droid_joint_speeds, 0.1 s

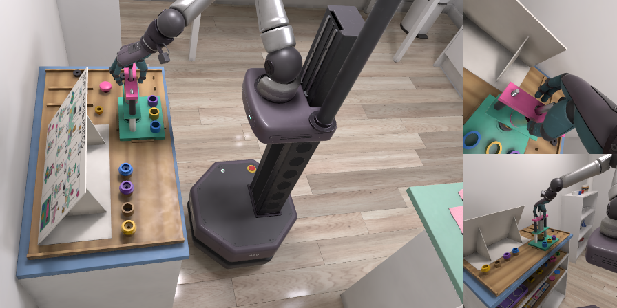R joints 72 52 84 118 -91 42 56, 523 -56 205, 2 -2 -100, 100 1 2, 45, tips 15 17 124, 24 77 126, 6 76 125, -10 40 64, -22 39 56. Torso joints 727. Base. Camera 546 880 1116, -25 -55 -79, -97 19 17

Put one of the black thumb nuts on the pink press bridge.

[0.13, -0.13, 0.28, -0.12, 0.45, 0.12, -0.34, 0.54, 0.000, 0.000, 0.000, 0.000, 0.000, 0.000, 0.000, 0.000, 0.000, 0.000, 0.000, 0.000, -0.003, -0.004, 0.011, 0.000, 0.000, 0.000, 0.00]
